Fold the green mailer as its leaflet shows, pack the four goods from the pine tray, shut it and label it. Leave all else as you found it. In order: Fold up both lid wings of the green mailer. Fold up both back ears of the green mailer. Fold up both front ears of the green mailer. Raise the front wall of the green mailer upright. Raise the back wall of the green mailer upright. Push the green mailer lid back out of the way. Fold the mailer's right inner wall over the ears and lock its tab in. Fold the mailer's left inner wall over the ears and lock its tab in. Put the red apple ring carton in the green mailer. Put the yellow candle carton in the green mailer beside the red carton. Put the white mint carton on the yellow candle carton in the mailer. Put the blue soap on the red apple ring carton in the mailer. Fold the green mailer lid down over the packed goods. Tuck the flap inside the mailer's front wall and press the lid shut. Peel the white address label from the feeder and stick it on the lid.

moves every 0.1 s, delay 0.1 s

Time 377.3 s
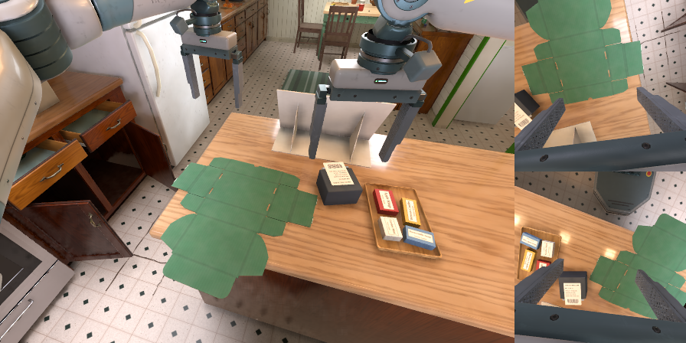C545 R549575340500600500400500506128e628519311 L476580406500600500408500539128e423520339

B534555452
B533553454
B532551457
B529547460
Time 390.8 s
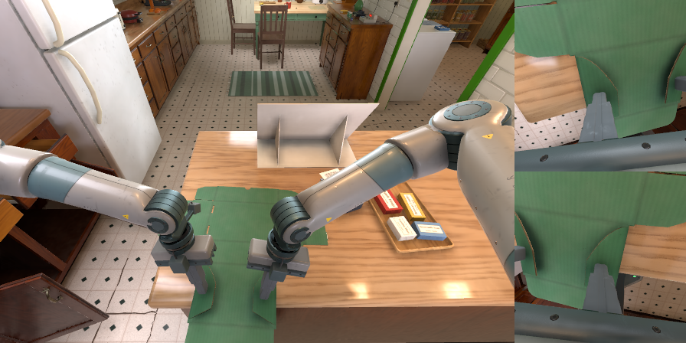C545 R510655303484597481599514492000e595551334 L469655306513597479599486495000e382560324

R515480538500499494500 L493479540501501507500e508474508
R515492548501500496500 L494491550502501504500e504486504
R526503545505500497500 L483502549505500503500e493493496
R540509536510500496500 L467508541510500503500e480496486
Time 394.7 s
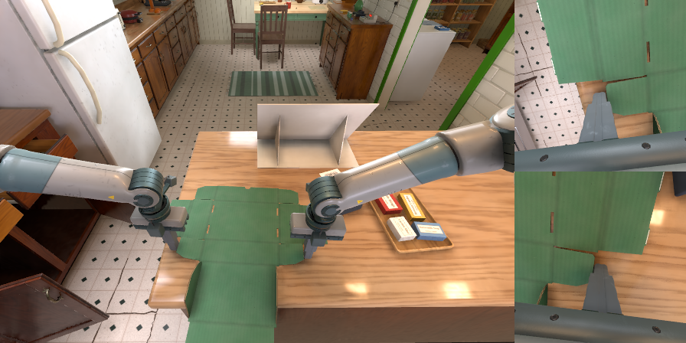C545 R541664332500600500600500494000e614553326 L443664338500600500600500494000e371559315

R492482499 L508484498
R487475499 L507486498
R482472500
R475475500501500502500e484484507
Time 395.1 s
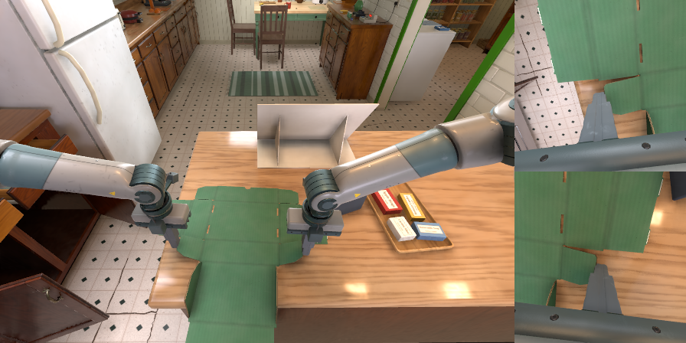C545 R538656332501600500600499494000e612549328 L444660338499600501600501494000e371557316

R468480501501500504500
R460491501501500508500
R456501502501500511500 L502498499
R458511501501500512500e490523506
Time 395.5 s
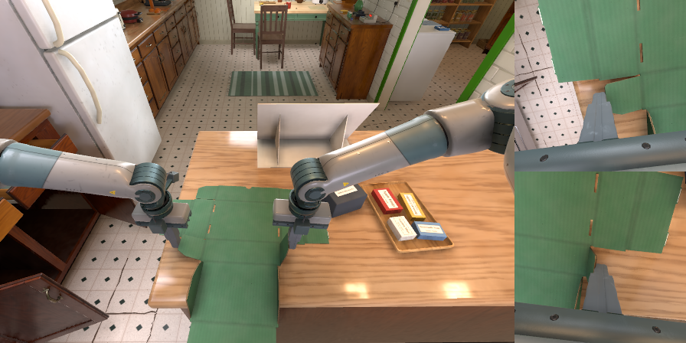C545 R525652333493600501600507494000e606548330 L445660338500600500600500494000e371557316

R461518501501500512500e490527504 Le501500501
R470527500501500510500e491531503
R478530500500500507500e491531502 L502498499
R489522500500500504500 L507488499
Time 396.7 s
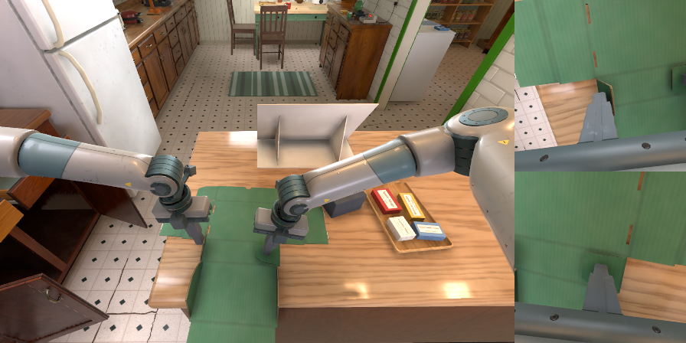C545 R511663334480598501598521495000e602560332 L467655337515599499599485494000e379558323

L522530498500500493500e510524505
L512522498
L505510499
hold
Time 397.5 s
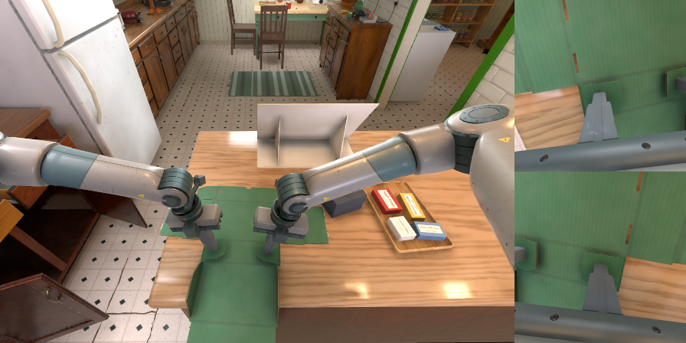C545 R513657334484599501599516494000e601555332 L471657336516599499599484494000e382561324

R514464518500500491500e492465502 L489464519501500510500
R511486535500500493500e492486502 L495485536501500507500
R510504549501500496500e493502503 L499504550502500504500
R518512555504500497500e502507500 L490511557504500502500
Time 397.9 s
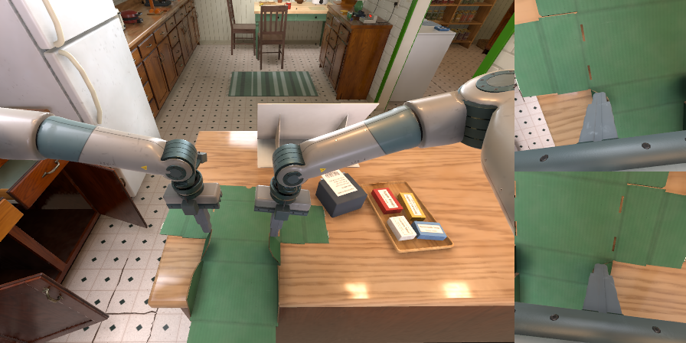C545 R517649346493600502600507495000e598546333 L468649349507600501600493494000e387552329

R529509554507500498500e510504497 L478509557508500502500
R539506549510501497500e517500494 L468506553511499502500
R543500546512501496500 L464501551512499502500
R544501545512501496500 L462500550512499503500
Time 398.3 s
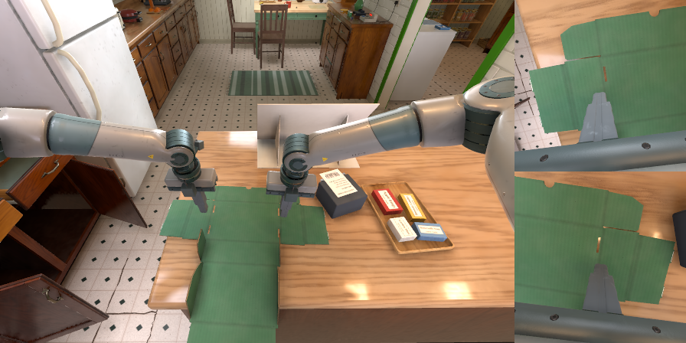C545 R529652364497599512600504494000e603547331 L459652369505599511600496494000e385553326

R544504546511500496500 L463504550512500503500
R539517544509500497500 L467516548510500503500
R532527539507500498500e504519498 L474527543507500502500e504516502
R519523525 L485523528e508513505
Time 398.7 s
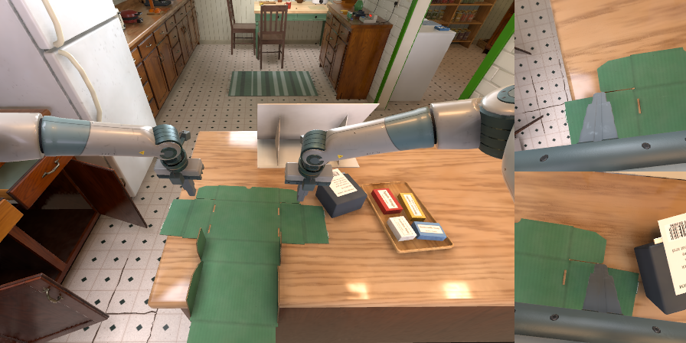C545 R543657381501597523600501494000e608550329 L446657387502597523600500494000e382556325

R509511511 L494511512e506507504
Le503501502
hold
L501498498501500500500
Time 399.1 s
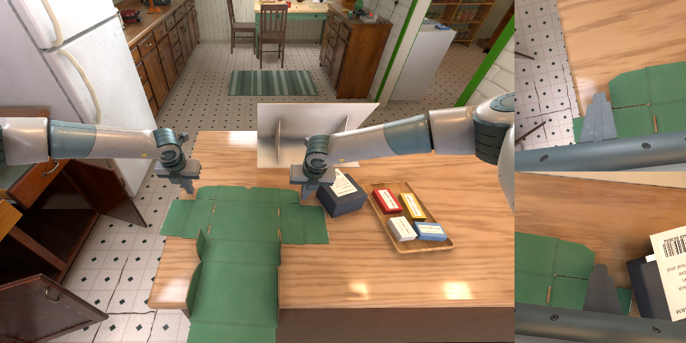C545 R546660384501597524600500495000e608552329 L444660390501597524600500494000e383557325

L501500499
hold
hold
hold
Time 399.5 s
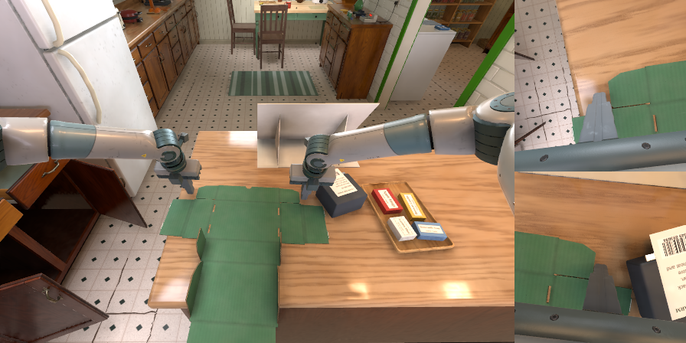C545 R546660384501597524600500494000e608552329 L445660390501597525600500494000e383557325

R501506499 L502506499
R501512500 L504512500
R498512501 L508511500
R494506501 L510505499
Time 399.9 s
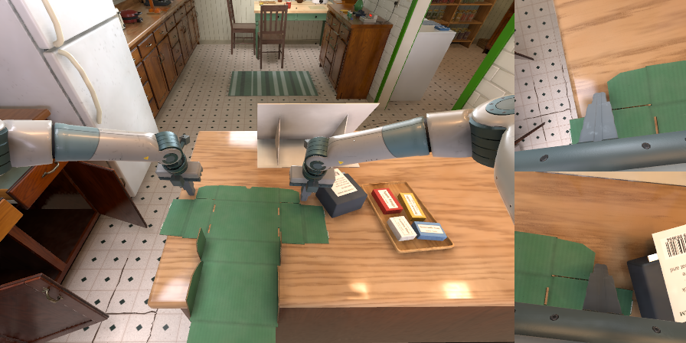C545 R546663384501597524600500494000e607554329 L446663390501597525600500494000e385559327

R493501500
R495501500 L506500499
R496497500 L505497499
R496492500 L505491499
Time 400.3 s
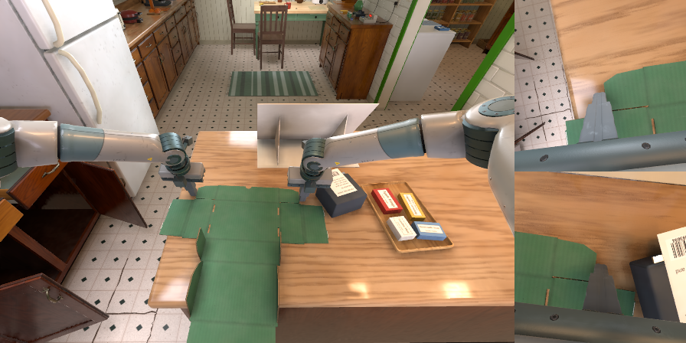C545 R545663385502597524600499494000e606554330 L446663391500597525600501495000e386559328

R495484500 L507484499500500499500
R493477498 L509477498
R491475498 L511475497
R491478498 L510478497
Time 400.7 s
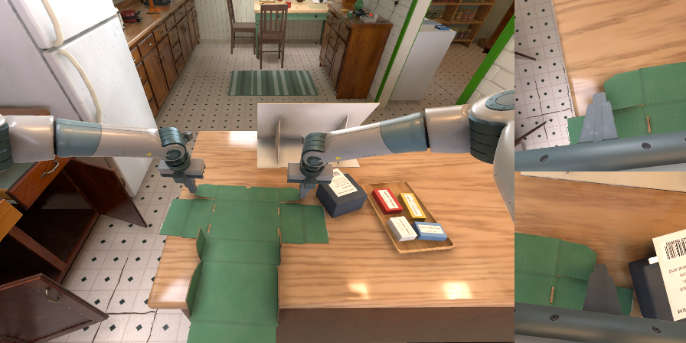C545 R544657385502597524600499494000e606550330 L448657390500597525600501495000e385556327

R500493498500500501500 L501493498
R511510498e505505498 L490509499
R513523499 L489522500
R506525499 L495524500
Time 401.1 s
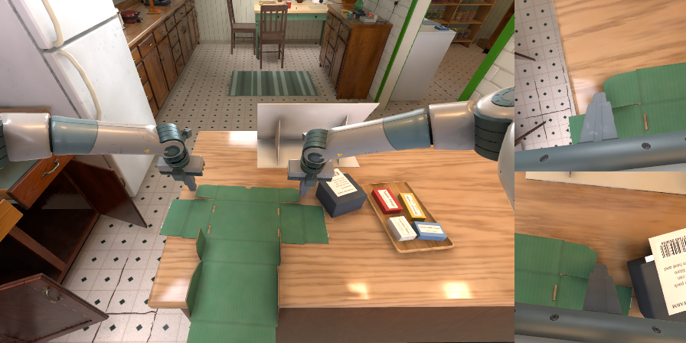C545 R545659385502597524600500494000e608551329 L446659390501597524600500495000e384557326

R498517498 L503516499e507509504
R494504499 L507504498e509502506
R493490499 L508490498
R492481499 L508484498
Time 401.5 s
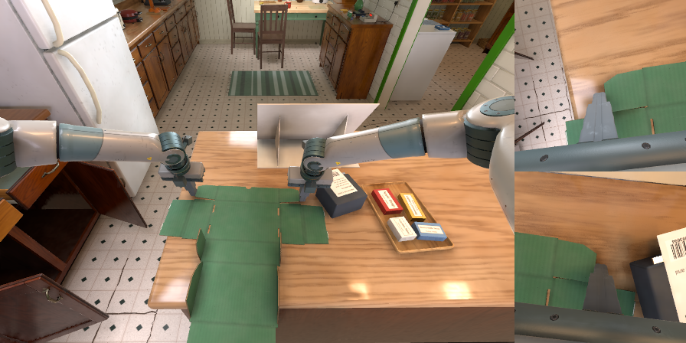C545 R544662384502597524600500494000e606553329 L447662390501597525600501495000e386559327

R487475499 L507485498
R482473500
R475474500500500502500
R468479501500499504500
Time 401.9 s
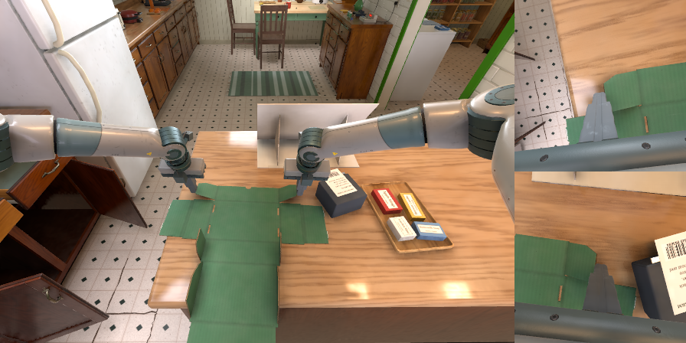C545 R539653385502597524600500494000e604548331 L448659390500597525600501495000e386557327

R461491501501499508500e484501506
R457502502501499511500
R457511501501499512500
R460518501501498512500
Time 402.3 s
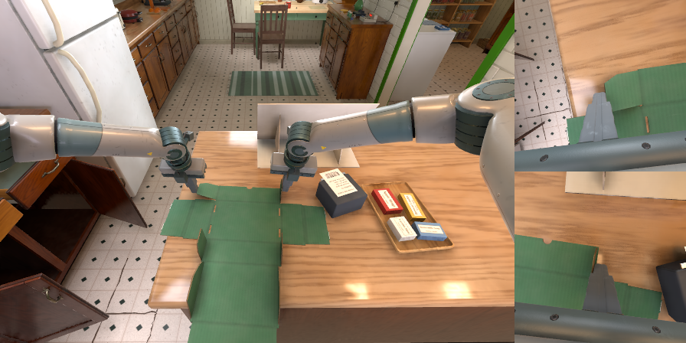C545 R524652386491596525599511495000e599550332 L449659390501597525600500495000e386557327

R469526500501499510500
R478529500501499507500 L503497499
R489521499 L508488498
R496510499 L515479498
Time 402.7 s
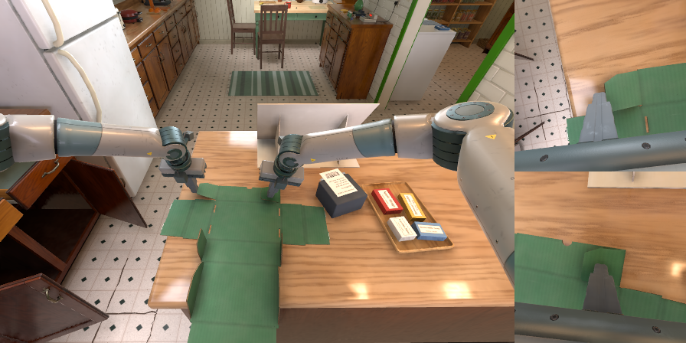C545 R515661386482595525598520497000e596560333 L449658390501597525600500495000e386556327

L524475497500500499500
L531480497500500497500
L539492497499501493500e513501508
L544503497499502489500e514510508
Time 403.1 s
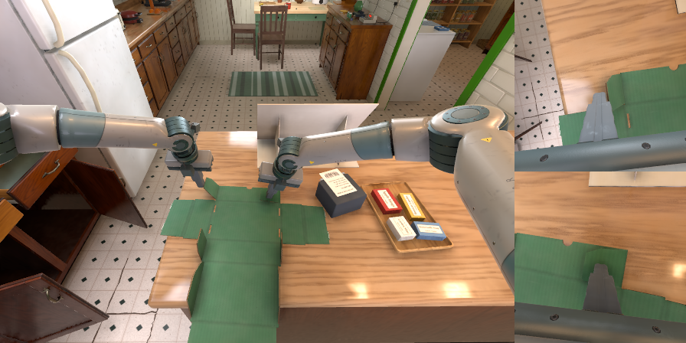C545 R515662387481595526598520497000e595560334 L459650390505597525600497494000e389554330

L544512497499502488500e513516507
L540519497499501488500e511521505
L532527498500501490500e512525505
L521530498500501493500
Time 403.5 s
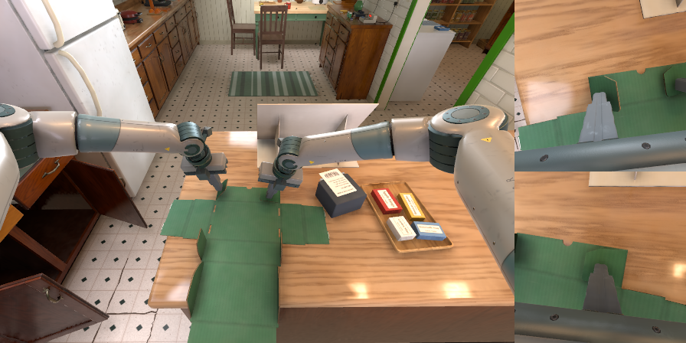C545 R515662387481595526598520497000e595560334 L474657389519595523598482493000e394560333

L511523499
hold
hold
hold
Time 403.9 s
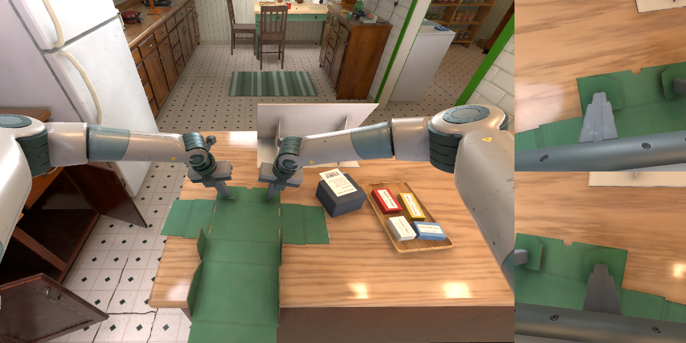C545 R515662387481595526598520497000e595560334 L476662389522595523598480492000e395564333

R505484499500500497500e497486502 L499492499500500502500
R510465497499501493500e496468503 L495481499500499504500
R511454492500502490500e494460503 L492470500500499506500e501488502
R504460481500502490500 L490466498501499507500e501478502
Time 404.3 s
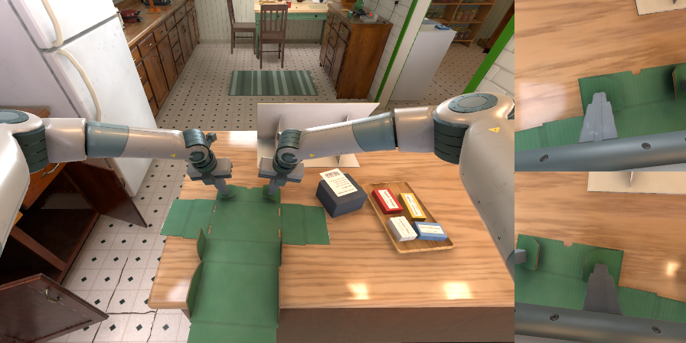C545 R517652385488596525599513496000e595551333 L475657388517596523598484493000e395560332

R490480469502501492500 L490467498501499507500e505475504
R477498461 L491469502501499507500
R470511456503500498500 L496478512503499505500
R467515455503500499500 L502487522505499503500
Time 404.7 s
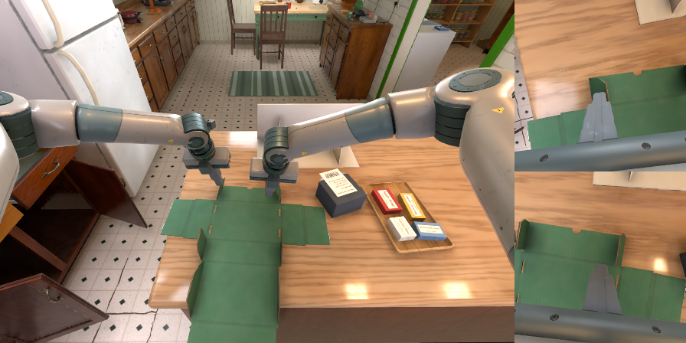C545 R511649373495596528600506495000e588547336 L472646391509596525599492494000e396552334

R467515455503500498500 L504493528507499502500
R467516455503501497500e461513506 L502494529507500503500e510502506
R468518454504501496500e454515505 L492494525506500504500e510499505
R470518457504501495500e452516503 L484493520504499506500e508496503
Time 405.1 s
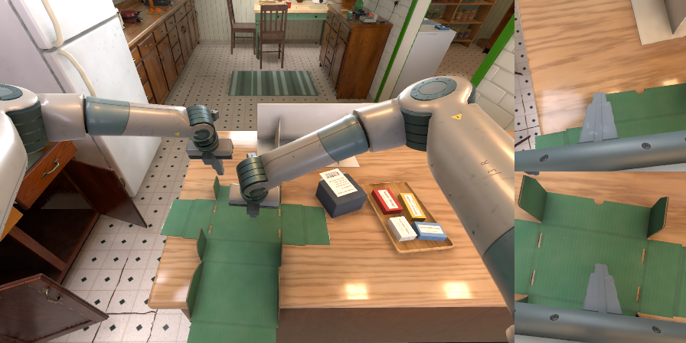C545 R499655356499595532600503495000e574551337 L472643401506594533600496494000e400551335

R480512471 L486494511e506495503
hold
L499498500
R502500499 L502500499
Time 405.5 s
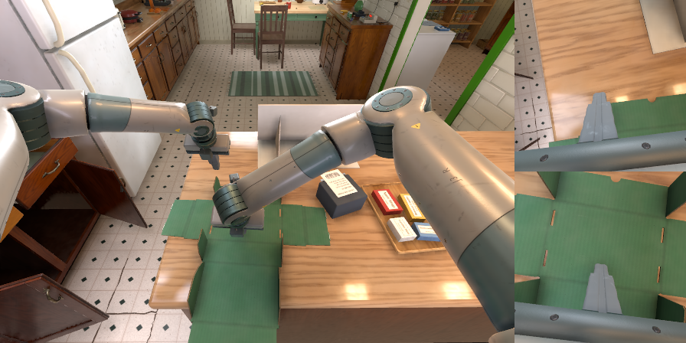C545 R494660350502594534600500494000e566555338 L468643404502594534600500495000e401551336

hold
R500499499500500500540
R501501499500500500540
R502503499500500500540 L500500498
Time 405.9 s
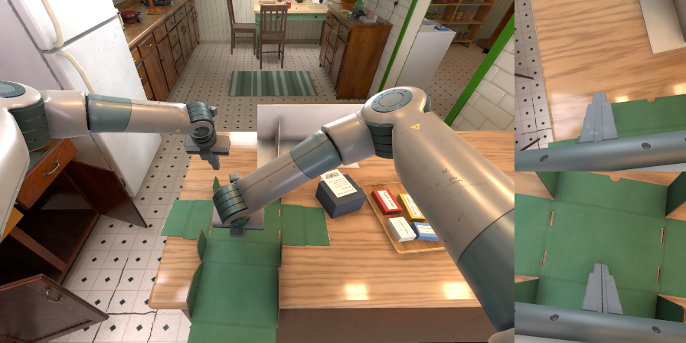C545 R493660349502594534600500494031e565555338 L468644404502594534600500495000e400551335

R503504499500500500540 L501504496
R503504499500500500540 L502510495500500501500
R503504499500500500530 L502513493500501501500
R503505499 L502513493
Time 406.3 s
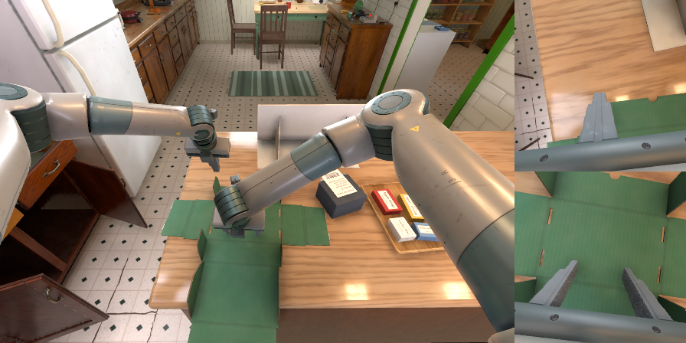C545 R494662350502594534600500494100e566556338 L468647403502594534600500494000e401553336

R502508500 L502508492
R502511501 L501501490
R501509501 L500493485499500500500
L499488481497500500500
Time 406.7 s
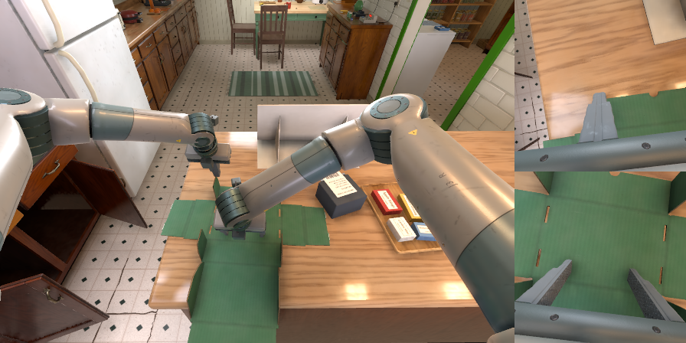C545 R494664350502594534600500494099e566558338 L468648400502594534600501494000e399553336

L499488478495500501500
L499491475494500501500
L499495473493500501500
L498498471491500501500e497493498
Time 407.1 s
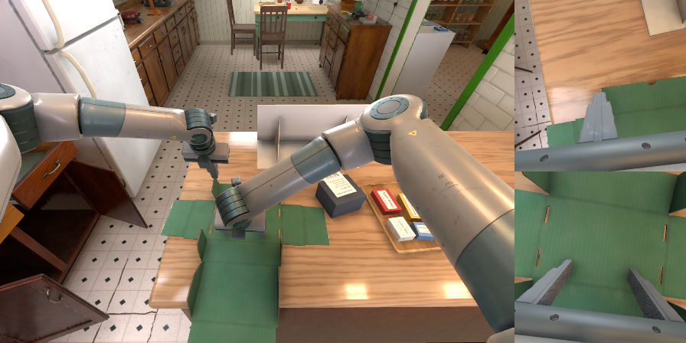C545 R494664350502594534600500494099e566558338 L468643393501596530600501494000e397550334

L498501470489500501500
L498505470487500501500
L498509471485500501500
L498512472484500501500
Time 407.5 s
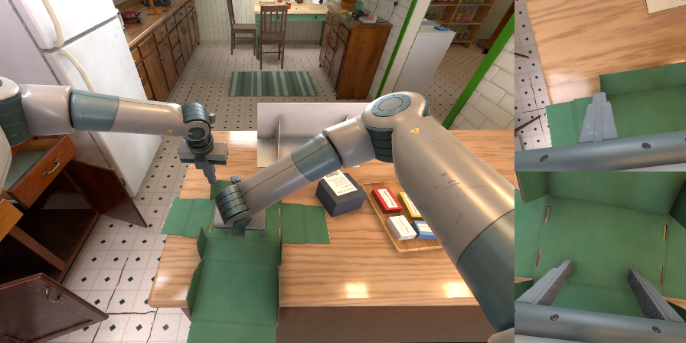C545 R494662351502594534600500494099e566557339 L467642383501599516600501493000e396547334

L498513474482500502500
L498512476481499502500
L499509476481499501500
L499509475482500501500
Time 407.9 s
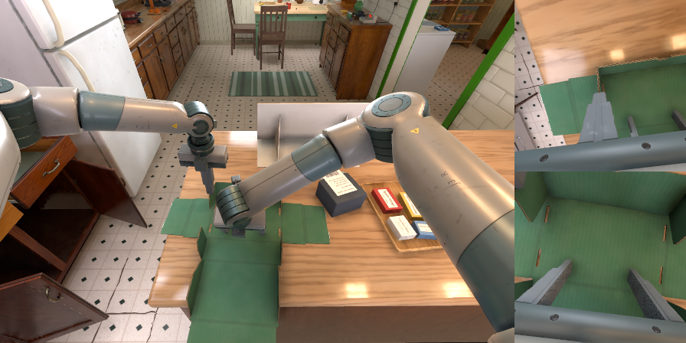C545 R494662351502594534600500494099e566557339 L466644374499600494600501494000e399550336

L499510478488500501500
L499511482
L499512488498500500500
R502505500 L500512493
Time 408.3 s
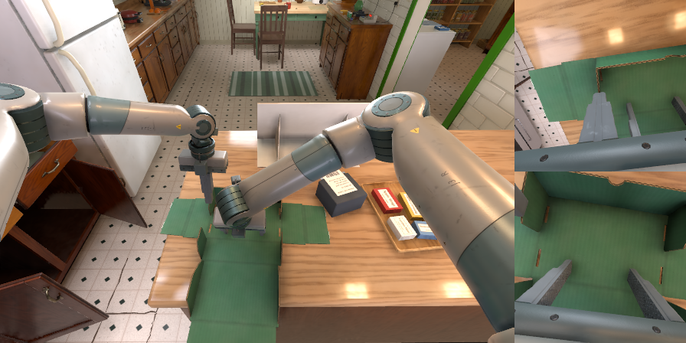C545 R494662351502594534600500494099e566557339 L466647368498599485600501494000e399552336

R506492498501500500500
R514478495502500500500e512482500 L500512495
R528474496504500500500e525478500
R542481498505500500500e537483498
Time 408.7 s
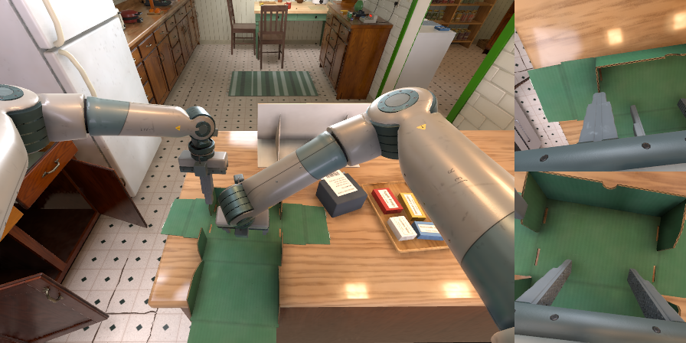C545 R499657349502593536600500494100e570553338 L467648368499599485600500494000e400552336

R551491499507500500500e544489496
R552494496508500500500e541494494
R542496482511500499500
R529497468513500498500
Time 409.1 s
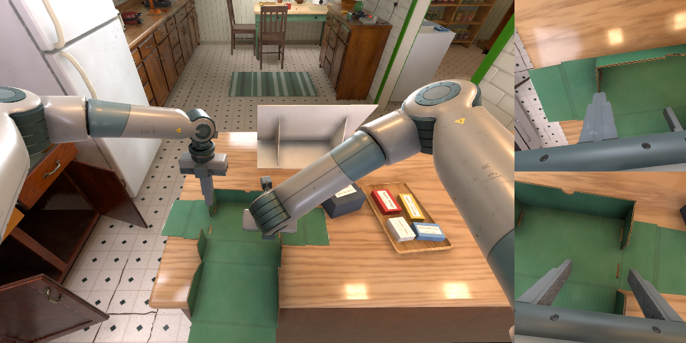C545 R516655347502589546600501494100e584551337 L466648368498599485600501494000e399552336

R518497457515500498500e488525502
R512498456515501499500e474532502
R507499469511501499500
hold
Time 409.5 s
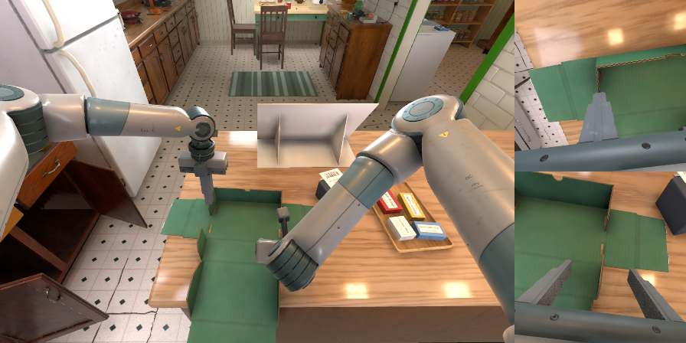C545 R522654333503579561600501494100e579561338 L466647368498599485600501494000e399552336

R501500497
hold
hold
hold
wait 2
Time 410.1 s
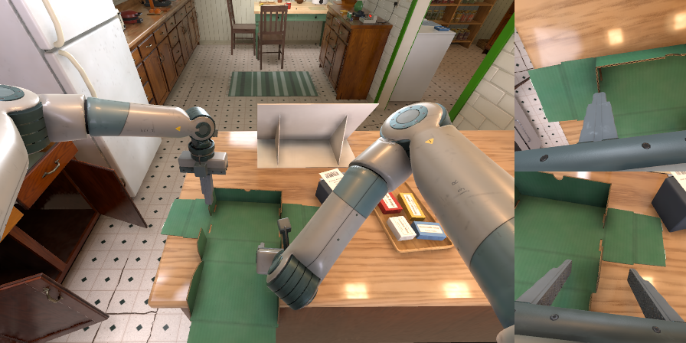C545 R522654332504579562600500494100e577562338 L466648368498599485600501494000e399552336

R500500501
hold
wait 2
R501499500500500500460
R501499500500500500460
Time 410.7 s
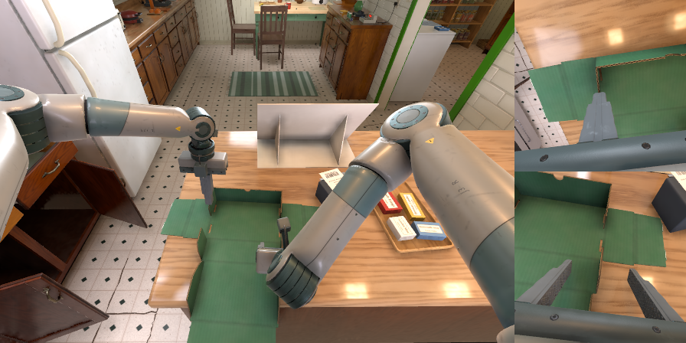C545 R522654332504579562600500494100e578562338 L466648368498599485600501494000e399552336

R501500499500500500460
R500500499500500500460
R500500499500500500460
R500500500500500500460
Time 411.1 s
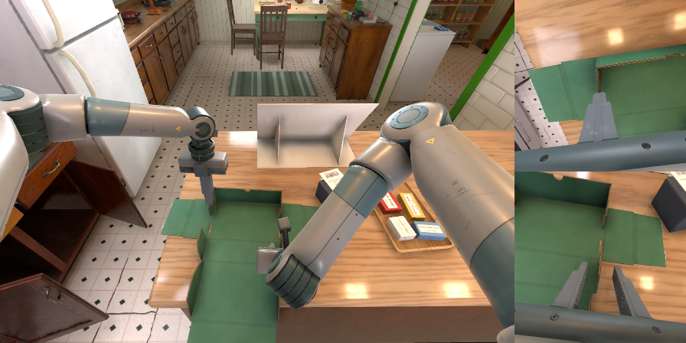C545 R522654332504579562600500494019e578562338 L466648368498599485600501494000e399552336

R501500500500500500481
hold
R502500501499500500500
R502498503492500500500
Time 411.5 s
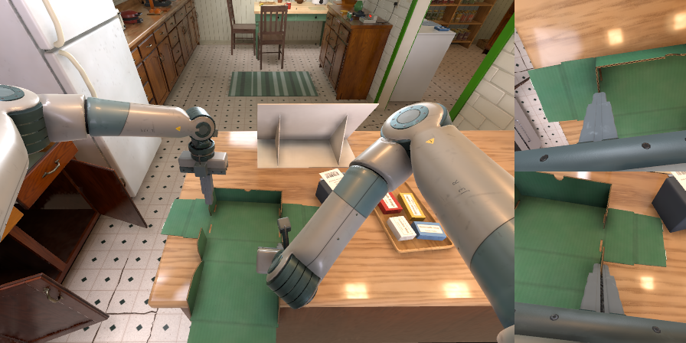C545 R522654332504579562600500494002e578562338 L466648368499599485600501494000e399552336

R502496506485500501500
R502495508480500501500
R502495509479500502500e530466493
R502495509479500501500e525467494
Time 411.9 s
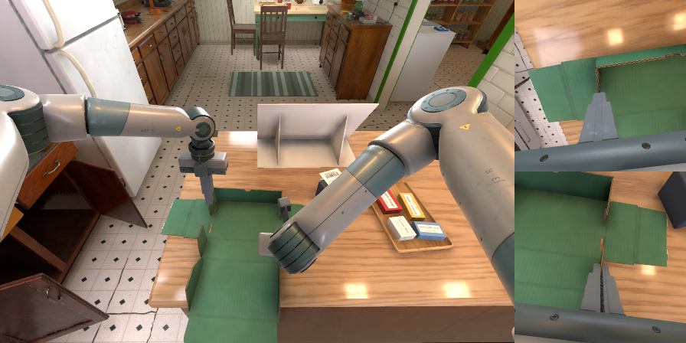C545 R522652335502591542600500494002e589550336 L466647368499599485600501494000e399552336

R502496510479500501500e521472494
R502496511479500501500
R502497511480500501500
R502498511480500501500
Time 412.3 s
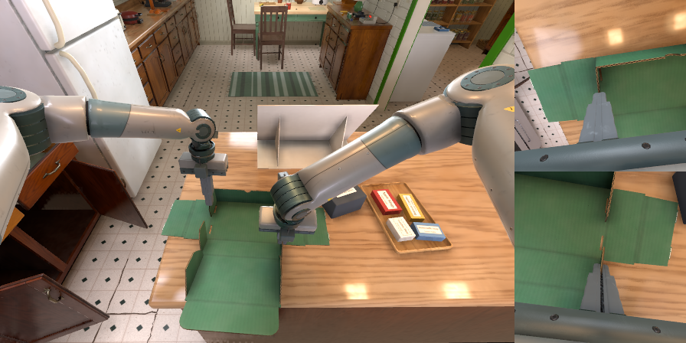C545 R522652338501599515600500494002e596543334 L466649368499599485600501494000e400553336

R502499511480500501500
R502500512480500501500
R502500512481500501500
R502501512481500501500
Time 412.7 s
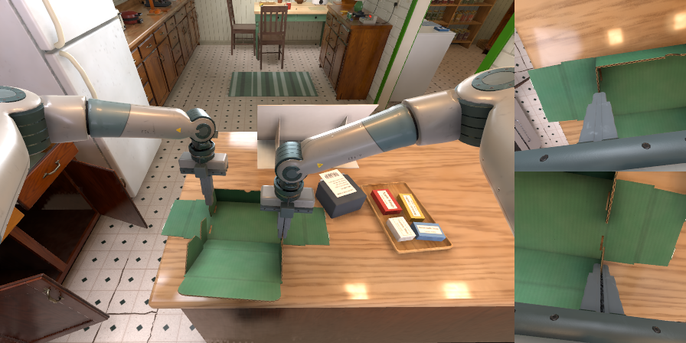C545 R523651342499599487600500494002e597546334 L466649368499599485600501494000e399553336

R502502511481500501500
R501503511480500501500
R501504511480500501500
R501505511480500501500
